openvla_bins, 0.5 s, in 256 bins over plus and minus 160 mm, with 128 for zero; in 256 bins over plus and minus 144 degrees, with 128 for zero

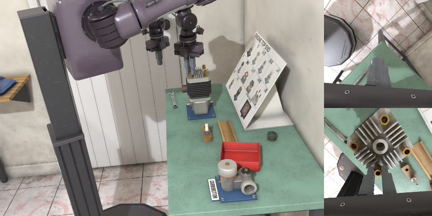R 117 -150 1424, 12 88 47, 83 17 -53, 12. L -11 -225 1718, 11 88 47, 77 -37 51, 0. Base. Camera 755, -11 -88 -47

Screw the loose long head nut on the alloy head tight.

127 128 128 127 124 126 54 128 128 128 128 128 128 1 128 128 128
